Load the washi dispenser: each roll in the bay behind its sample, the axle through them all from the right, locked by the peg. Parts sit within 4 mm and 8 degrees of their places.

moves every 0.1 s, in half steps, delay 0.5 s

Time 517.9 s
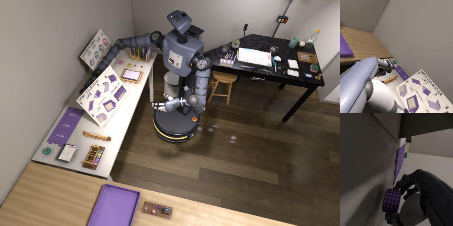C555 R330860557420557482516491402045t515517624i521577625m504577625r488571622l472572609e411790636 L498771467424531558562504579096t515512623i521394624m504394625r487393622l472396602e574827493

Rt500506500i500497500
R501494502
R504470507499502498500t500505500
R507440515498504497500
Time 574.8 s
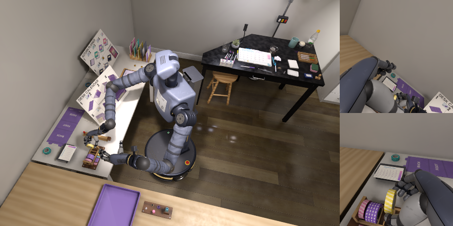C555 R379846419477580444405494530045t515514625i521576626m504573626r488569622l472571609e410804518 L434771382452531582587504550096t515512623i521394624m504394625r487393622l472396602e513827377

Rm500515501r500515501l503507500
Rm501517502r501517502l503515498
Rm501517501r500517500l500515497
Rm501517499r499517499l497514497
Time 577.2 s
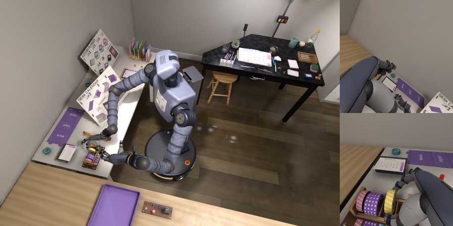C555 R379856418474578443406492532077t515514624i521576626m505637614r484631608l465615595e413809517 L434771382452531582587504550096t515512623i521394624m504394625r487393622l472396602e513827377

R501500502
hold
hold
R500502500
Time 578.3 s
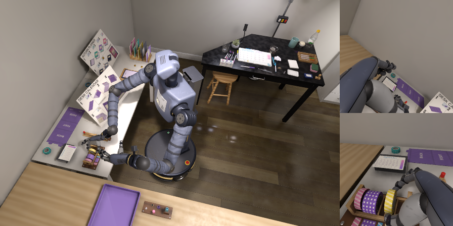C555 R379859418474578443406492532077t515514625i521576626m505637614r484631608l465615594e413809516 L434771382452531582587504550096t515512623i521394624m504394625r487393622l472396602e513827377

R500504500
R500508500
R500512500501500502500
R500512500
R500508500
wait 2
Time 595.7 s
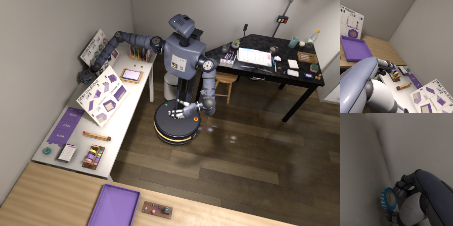C555 R331858587478593528409491459036t515522624i521575626m504571625r488568622l473570609e412774634 L522771454416531545548504588096t515512623i521394624m504394625r487393622l472396602e593827491

Rt500485500i500513500m500515500r500517500l500517499
Ri500509500r500514500
Rr500508500
Rl500502500
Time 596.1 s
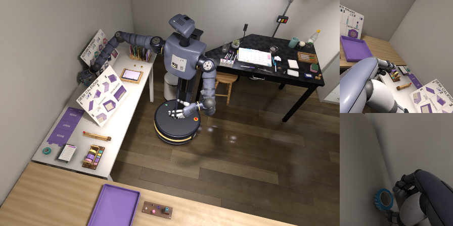C555 R331858587478593528409491459039t515521624i521577626m504573626r488570622l473572609e412774634 L522771454416531545548504588096t515512623i521394624m504394625r487393622l472396602e593827491

hold
hold
hold
R500524500
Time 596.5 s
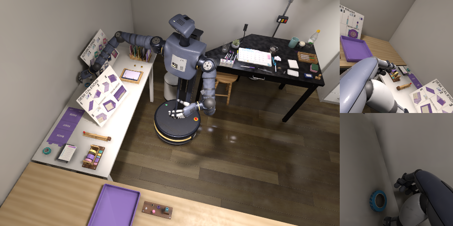C555 R331858587478593528409491459067t514506624i521589626m504588626r488588622l473589609e412774634 L522771454416531545548504588096t515512623i521394624m504394625r487393622l472396602e593827491

R497546499
R497550499
R497540499
R500522500
hold
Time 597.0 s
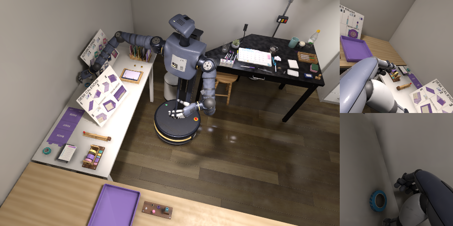C555 R331858587478593528409491459068t514505624i521589626m504588626r488588622l472590609e412774634 L522771454416531545548504588096t515512623i521394624m504394625r487393622l472396602e593827491

Rt502500501
hold
Rt502505500i500498499m500496500r500496500l500495500
Rt502510500i500491500m500488500r500489500l500489500
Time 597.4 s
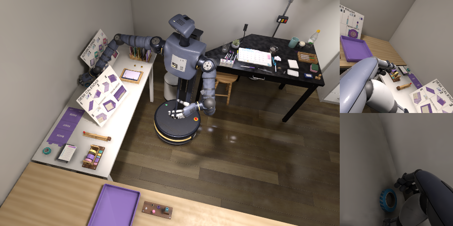C555 R331867587478593528409491459068t514505624i521589626m504588626r488588622l472590609e411778629 L522771454416531545548504588096t515512623i521394624m504394625r487393622l472396602e593827491

Ri500489500r500489500l500495500
Rt502510500i500495500m500495500r500495500l500495500
Rt502503500i500495500m500498500r500498500
Rt502503500
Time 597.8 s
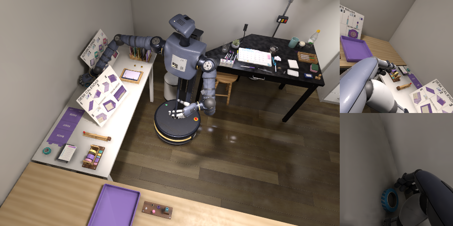C555 R331868587478593528409491459068t513506625i521589626m504588626r488588622l472590609e411778629 L522771454416531545548504588096t515512623i521394624m504394625r487393622l472396602e593827491

Rt502504500
Ri500498500m500499500
R500502500t503511499i500495499m500497499
R499486498t503519497i500491498m500495498
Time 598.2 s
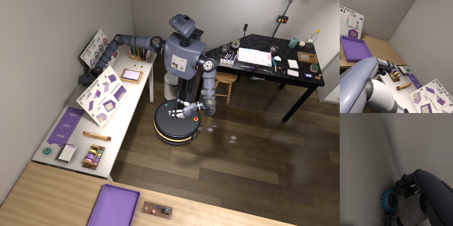C555 R331868587479593529409492459051t513512625i521579626m504577626r488578622l472582609e411778629 L522771454416531545548504588096t515512623i521394624m504394625r487393622l472396602e593827491

R499468498t503517498m500495499r500493500l500493500
R500454500t501510499i499491499r500491500l500491500
R501452502t500492501i500506501m500505501r500501500l500502500
R500468500
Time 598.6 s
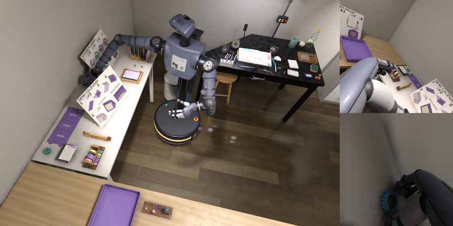C555 R331868587479593529409492459048t513513624i521576626m504576626r488577622l473579609e411778629 L522771454416531545548504588096t515512623i521394624m504394625r487393622l472396602e593827491

Rm500504501
hold
hold
hold
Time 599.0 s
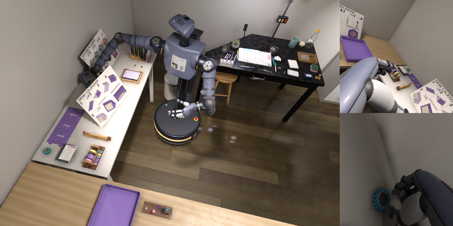C555 R331860587478593528409491459030t515526623i521570625m504572625r488571622l472573609e412775633 L522771454416531545548504588096t515512623i521394624m504394625r487393622l472396602e593827491

R500502500495506496500t500494500i500505500m500505500r500506500l500505500
R498506497490514492500t500490500i500510500m500510500r500510500l500510500
R497512495486520490500t500491500
R497518495485524488500
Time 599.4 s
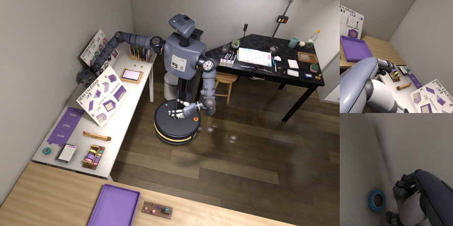C555 R331858587478593528409491459043t515518624i521576625m504576625r488576622l472579609e412775634 L522771454416531545548504588096t515512623i521394624m504394625r487393622l472396602e593827491

R496524498485524488500
R498528497486520490500
R499532498490514492500
R499532498495508496500
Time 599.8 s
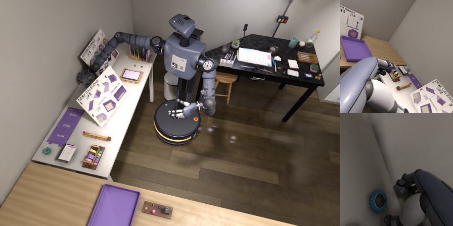C555 R331859586483595525406493466058t515511624i521584626m504583626r488584622l472587609e412775633 L522771454416531545548504588096t515512623i521394624m504394625r487393622l472396602e593827491

R500522500499504498500
R500508500
hold
hold
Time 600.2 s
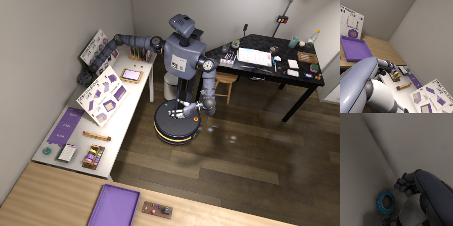C555 R331865585495598517402498481063t515508624i521586625m504586625r488586622l472589609e410777628 L522771454416531545548504588096t515512623i521394624m504394625r487393622l472396602e593827491

Rt500506500i500496500m500496500r500496500l500497500
Rt500507500i500490500m500495500l500490500
Ri500495500m500495500r500495500l500494500
Rt500504500i500495500m500495500r500495500l500497500
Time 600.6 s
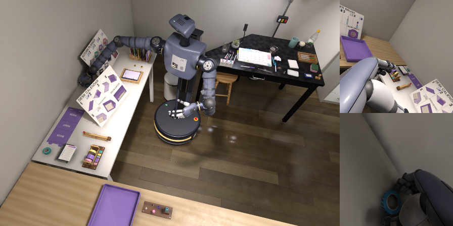C555 R330868585496599515401499484063t515508624i521586625m504586625r488586622l472589609e410779625 L522771454416531545548504588096t515512623i521394624m504394625r487393622l472396602e593827491

Rt500504500i500495500m500495500r500495500l500498500
hold
hold
Rt500503500i500498500m500498500r500496500l500496500
Rt501514498i500493499m500496499
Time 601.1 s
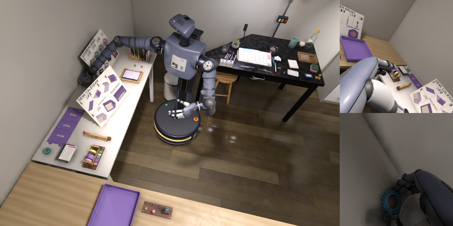C555 R330868585496599515401499484052t515514624i521582625m504581626r488581622l472581610e410779625 L522771454416531545548504588096t515512623i521394624m504394625r487393622l472396602e593827491

Rt502524495i500487498m500493498
R501500502
R501488502t501517496m500491498r500497499l500498500
R501470502t500512498i500490499m500494499
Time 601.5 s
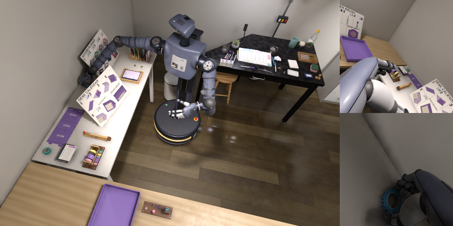C555 R330868585496599515401499484047t515517624i521580626m504577626r488576622l472578610e410779625 L522771454416531545548504588096t515512623i521394624m504394625r487393622l472396602e593827491

R500454500t500508499i500493499m500495499r500498500
R502450499t499506499i500494499m500496499
R502466499t499504500i500496500
Rt500503500i500497500m500497500
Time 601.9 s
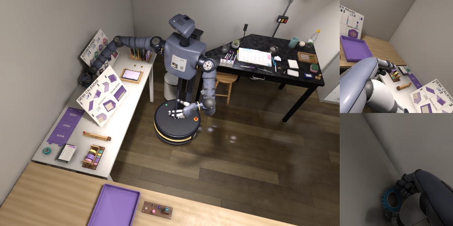C555 R330868585497599516401499484042t516521624i521580625m504577625r488574622l472575610e410779625 L522771454416531545548504588096t515512623i521394624m504394625r487393622l472396602e593827491

Ri500498500
R498500501t500503500m501499500
R501494502t500502499i499499500
R503468501
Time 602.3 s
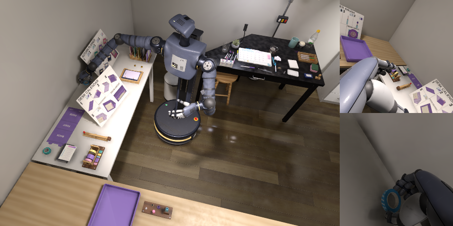C555 R330859585496599516401499484044t515518624i521579625m504576625r488571622l472574610e411776629 L522771454416531545548504588096t515512623i521394624m504394625r487393622l472396602e593827491

R506436498t500502500
R513404491497498499500t500505500i500498500
R520384487496496498500t501508499i500497500m500497499
R526376481496494498500
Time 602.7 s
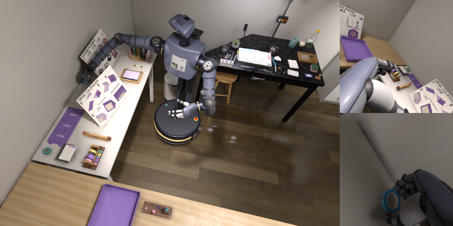C555 R330859585497599516401499484045t515517625i521579625m504576626r488571622l472574610e411776630 L522771454416531545548504588096t515512623i521394624m504394625r487393622l472396602e593827491

R532376475495492496500t500505500
R537376469494490494500t500504500
R541380464494488494500
R547384458495486496500t500504500i500498500m500498500
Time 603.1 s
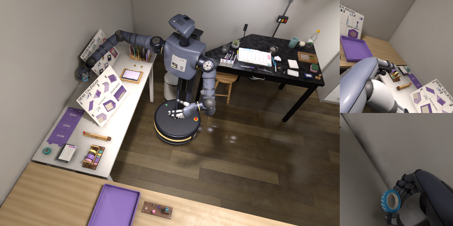C555 R332843584497599514401499483045t515517624i521579625m504576626r488571622l472574610e412773635 L522771454416531545548504588096t515512623i521394624m504394625r487393622l472396602e593827491

R552388452495484496500t500503500i500499500
R560398442496478498500
R568410432500470500500t500502500
R577424424504462502500m500499500
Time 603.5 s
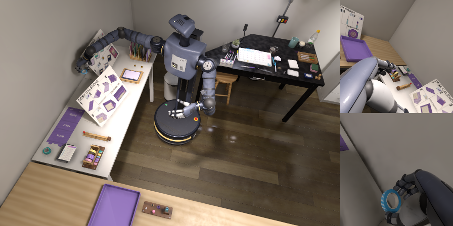C555 R339817578498599510403501477045t515517625i521579625m504575625r488571622l472574610e415769642 L522771454416531545548504588096t515512623i521394624m504394625r487393622l472396602e593827491

R586438416506456506500e488488467
R591456413508452509500e488486467
R594472409510448512500e489486460
R593488405512446511500i500499500e486486452
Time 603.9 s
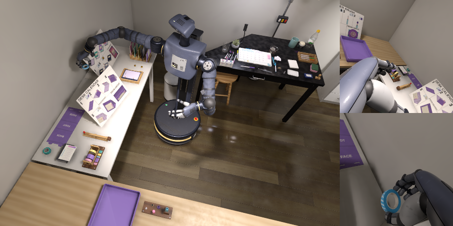C555 R351794567498600507407501464045t515517625i521579626m504576626r488571622l472574610e415768641 L522771454416531545548504588096t515512623i521394624m504394625r487393622l472396602e593827491

R590498400513446513500e483488437
R580514394515452512500e483492425
R567530390517458508500e485490410
R546548387517470504500
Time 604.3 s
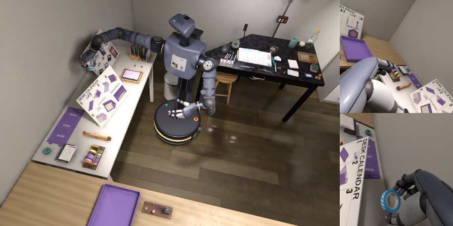C555 R369782550490599510424499435045t515517625i521579626m504576626r488571622l472574610e412765634 L522771454416531545548504588096t515512623i521394624m504394625r487393622l472396602e593827492

R524564389517482501500
R500580396519494500500
R485590403515504497500
R486600412511508495500
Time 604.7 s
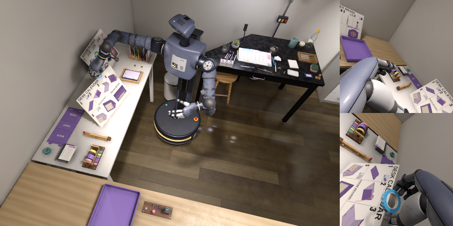C555 R387783528476596514453501412045t515517625i521579626m504576626r488571622l472574610e408763621 L522771454416531545548504588096t515512623i521394624m504394625r487393622l472396602e593827491

R494604421507508496500e520528413
R512608433497506495500e518534439
R528610447487502494500
R545612462480498494500
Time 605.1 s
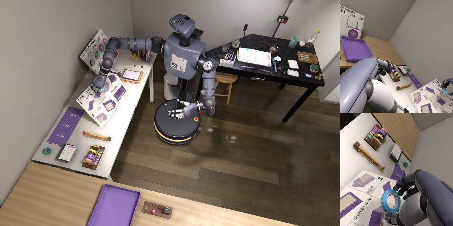C555 R391797505474593525463514408045t515517625i521579626m504576626r488571622l472574610e407763597 L522771454416531545548504588096t515512623i521394624m504394625r487393622l472396602e593827491

R556612476474496493500
R559614484474496493500
R552616488477496493500e504556514
R538610492483496496500
